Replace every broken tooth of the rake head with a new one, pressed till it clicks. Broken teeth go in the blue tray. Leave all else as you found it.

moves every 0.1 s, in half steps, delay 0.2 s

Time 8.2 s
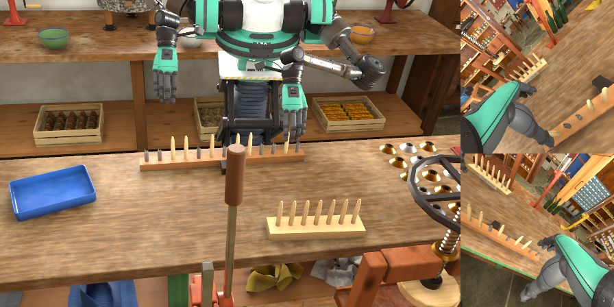C536 R463676570500600499506500400096t515488623i521606624m504606625r487607622l472604602e417609665 L554690546499600500494500600096t515512623i521394624m504394625r487393622l472396602e629667603

hold
B499497503
B495491509
B490482518
R495500503 B485474526
B482467533
B480463536
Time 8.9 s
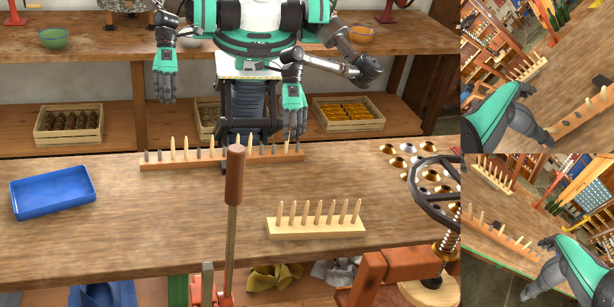C536 R462675569499600500509500400096t515488623i521606624m504606625r487607622l472604602e413609663 L554690549499600500490500600096t515512623i521394624m504394625r487393622l472396602e627667608

B480461538
B480462538
B482466535
B485472529
B489479521
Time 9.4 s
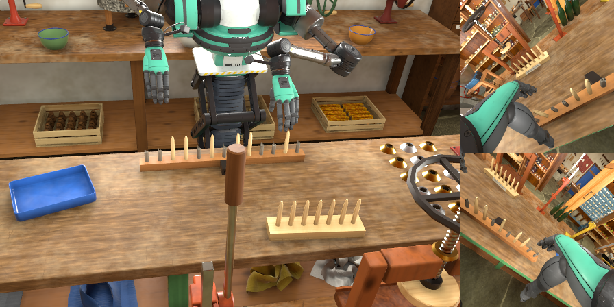C536 R455676569500600499523500403096t515488623i521606624m504606625r487607622l472604602e395609655 L548690561499600500477500597096t515512623i521394624m504394625r487393622l472396602e614667628

B493487513
hold
hold
hold
hold
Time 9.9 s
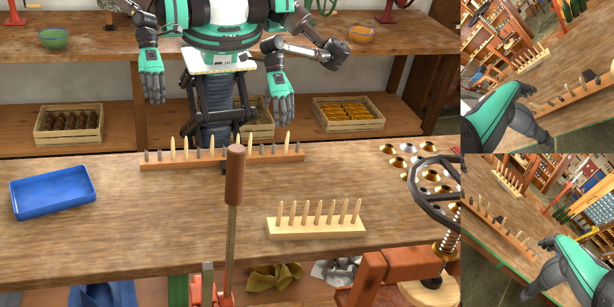C536 R452676568500600499528499404096t515488623i521606624m504606625r487607622l472604602e386609650 L546690566500600499472500596096t515512623i521394624m504394625r487393622l472396602e606667638

hold
hold
hold
hold
hold
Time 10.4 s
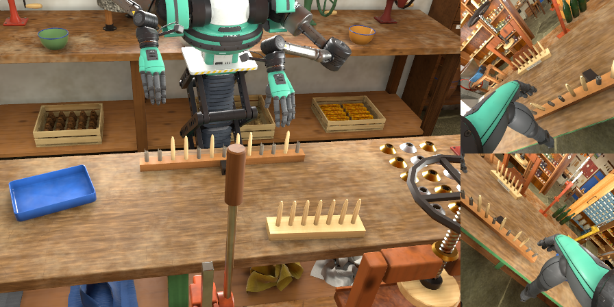C536 R452676568500600499528499404096t515488623i521606624m504606625r487607622l472604602e386609650 L546690566499600500472500596096t515512623i521394624m504394625r487393622l472396602e607667638

Ri499500500m500496500
Ri497500500m500476497r500484501l500495502
Ri496500500m501450480r500456492l502471507
Ri495500500m502446456r502438465l506442491
Rm502466457r503453448l507442463
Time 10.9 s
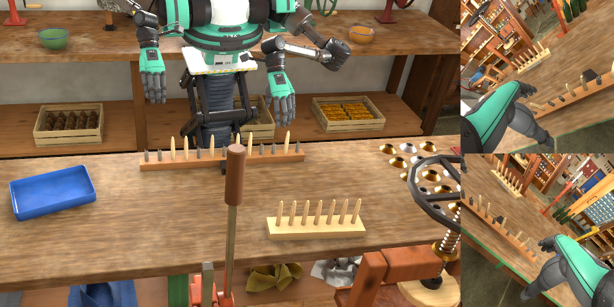C536 R452676568500600499528500404095t515488623i519606624m504590624r487596623l472600604e386609650 L547690566499600500472500596096t515512623i521394624m504394625r487393622l472396602e607667638

Rm501488474r502479458l505468455
Rl501493467
Rm500499495l500500490
Rr500500498l501500498
Rr500500498l501500498
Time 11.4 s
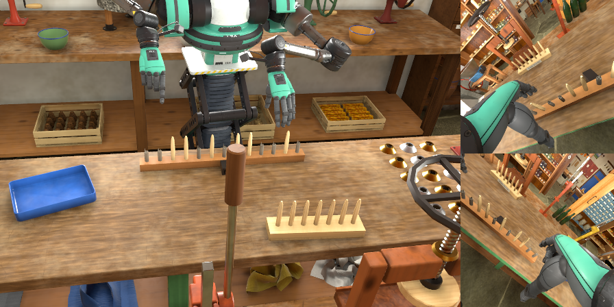C536 R452676568500600499528500404072t515488623i515605624m506544578r490539570l478538562e386609650 L547690566499600500472500596096t515512623i521394624m504394625r487393622l472396602e607667638

Rl501500498
Rr500500498
Rr500501499l500501499 Lt507496501i500497499m500499500
Lt537473501i501491496m500491499r500496499
Rr500501499 Lt557443487i503475486m500478495r498487495l497496497
Lt550419467i505470479m500461483r496472485l494491493
Lt510413453i505473478m500465479r496470480l490484486
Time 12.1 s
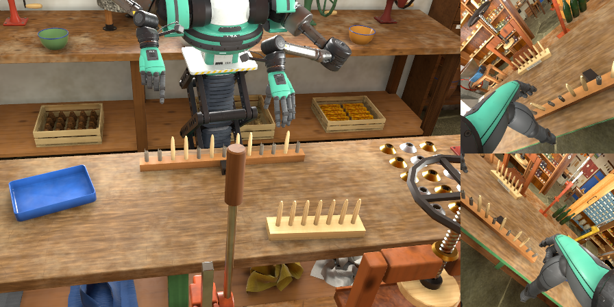C536 R452676568500600499528500404072t515488623i515605624m506544575r490540567l479539560e386609650 L547690566499600500472500596096t528505625i521391623m504391625r487392621l472396602e607667638

Lt485439464i503484485r497479484l491484485
Li501495494m500492492l494492492
Lt488491496i501497497m501499499
Lt494502506i501508507m500524517r500512510l499502501
Lt491511513i502519515m501582518r503561521l503526514
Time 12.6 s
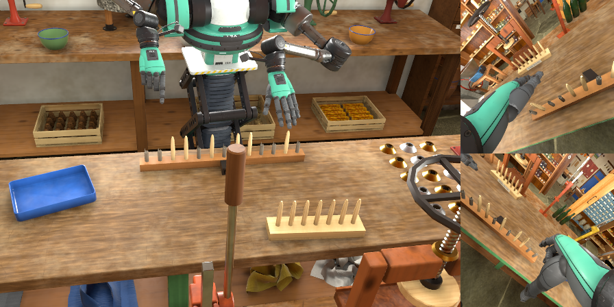C536 R453676568500600499528500404072t515488623i515605624m506544575r490540566l479539560e386609650 L547690566499600500472500596032t563401577i527359600m504348604r483358600l462381590e607667638

Lt484517516i502525518m501606478r507599492l512566505
Lt479518511m501579442r507586449l516577470
Lt484512505i501510505r505541439l510550449
Lt491504500i500507503l506513461
Lt496503501m500500493l503499485
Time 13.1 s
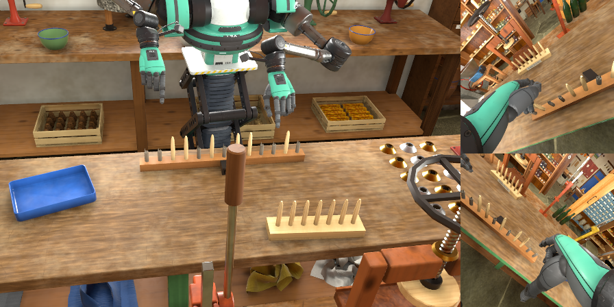C536 R453676568500600499528500404072t515488623i515605624m506544575r490540566l479539560e386609650 L547690566499600500472500596000t542415593i529383618m505457590r489457595l472449596e607667638

Lt499503502l501499496
Lt499503501
hold
hold
hold
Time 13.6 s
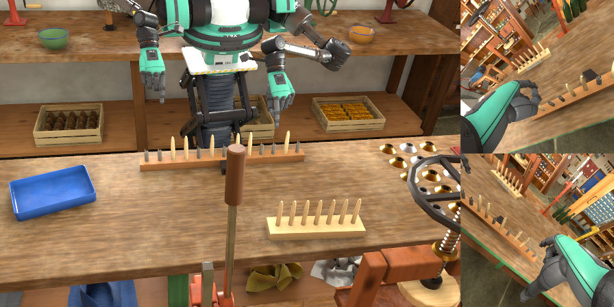C536 R453676568500600499528500404072t515488623i515605624m506544575r490540566l479539560e386609650 L547690566499600500472500596000t532422595i529390621m505460564r490462559l478463555e607667638

R501496494498496502500
R503492483497492505500
R506490468497486505500e491530467
R507486456495480507500e487546456
R506482448496476509500e487556448
R504480442496474509500e490564443
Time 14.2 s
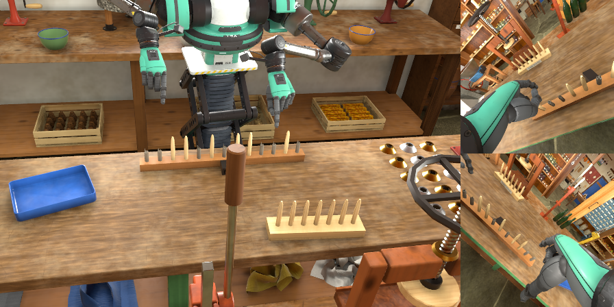C536 R453674563497600498535499406072t515488623i515605624m506544574r490540566l479539560e385612647 L547690566499600499472500596000t532422594i529390621m505460564r490462559l478463555e607667638

R502484438495474507500e496576440
R497490437497474505500e502584440
R490496441498474502500e507592445
R485506446502474500500e511594455
R480516453504476497500e519596461
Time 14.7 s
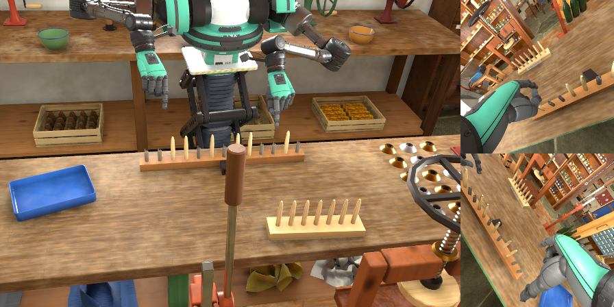C536 R453670547491599494556500417072t515488623i515605624m506544574r490540566l479539560e383630631 L547690566499600500472500596000t532422594i529390621m505460564r490462559l478463555e607667638

R478526464505478495500e521586471
R476534474507480493500e523580481
R480534482507484493500e521566485
R483530487505488495500e519552492
R489524494504490497500e513536495
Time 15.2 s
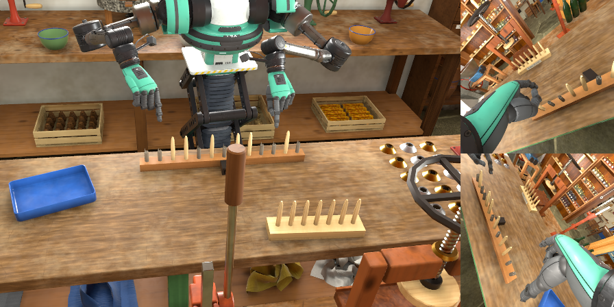C536 R447677538497600497572500431072t515488623i515605624m506544574r490540566l479539560e388654622 L547690566499600500472500596000t532422594i529390621m505460564r490462559l478463555e607667638

R493512497e508518498
hold
R500498500500500500500
hold
hold
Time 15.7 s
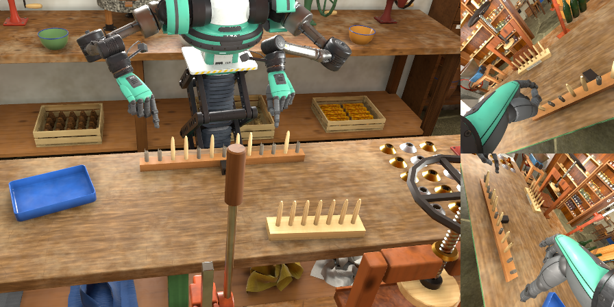C536 R445681536500600500576500435072t515488623i515605624m506544574r490540566l479539560e391663620 L547690566499600499472500596000t532422594i529390621m505460564r490462559l478463555e607667638

hold
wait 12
L483500506498506500500
L461502510494514499500
L440502514492522500500
L424504520489528498500
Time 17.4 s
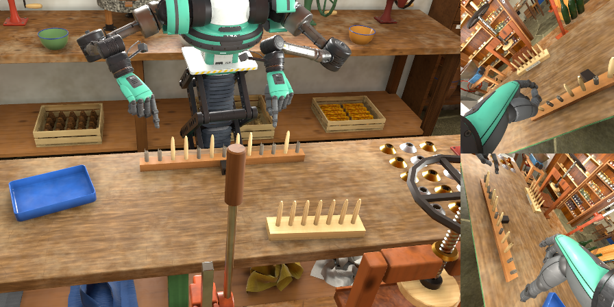C536 R445681536500600500576500435072t515488623i515605624m506544574r490540566l479539560e391663620 L544690566499600498474501597000t532422594i529390621m505460564r490462559l478463555e606667638

L413504522489532498500
L411506522487534499500
L417508521488534500500
L422514520488532500500e482508490
L435536511492526500500e482512493
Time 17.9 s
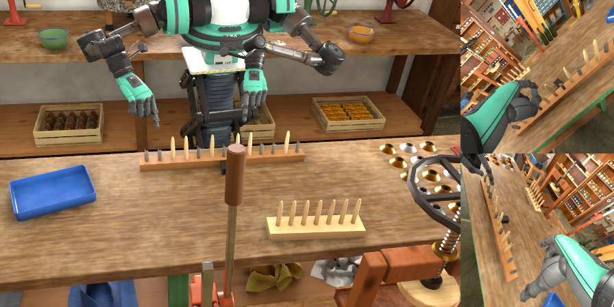C536 R445681536500600500576500435072t515488623i515605624m506544574r490540566l479539560e391663620 L523691572499599488502512599000t532422594i529390621m505460564r490462559l478463555e601670635

L451560502494516499500e484524499
L472580493496508501500e487532509
L490586490
L498570490
L499548494
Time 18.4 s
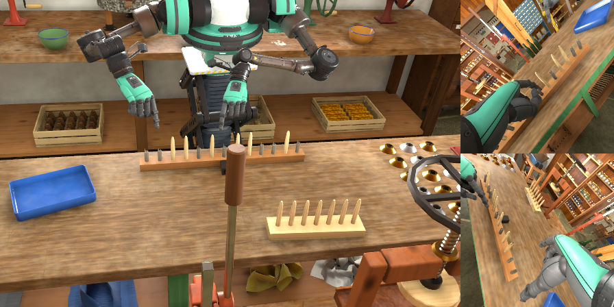C536 R445681536500600500576500435072t515488623i515605624m506544574r490540566l479539560e391663620 L510705573497598483518517597000t532422594i529390621m505460564r490462559l478463555e596675634

L499524496
hold
hold
hold
hold
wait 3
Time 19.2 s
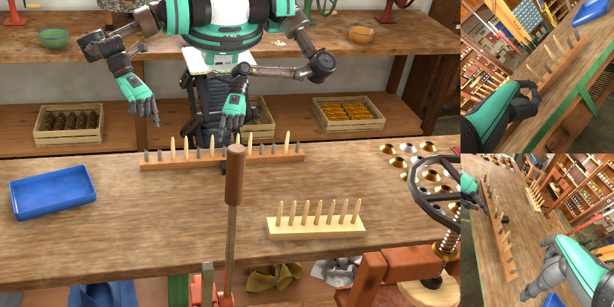C536 R445681536500600500576500435072t515488623i515605624m506544574r490540566l479539560e391663620 L510714571497598483518518597000t532422594i529390621m505460564r490462559l478463555e595679636

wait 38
R500522502t500501500i500496501 L498510482
R502550502t500506502i500488502 L494522462502498500500
R502576500t500512501i500483501 L493532457
R502588498500502498500t500515501i500486501 L494536462500498500500
R502578500i500489500 L496532480
R500554500500500500500t500510500i500488500 L499524496e498502502
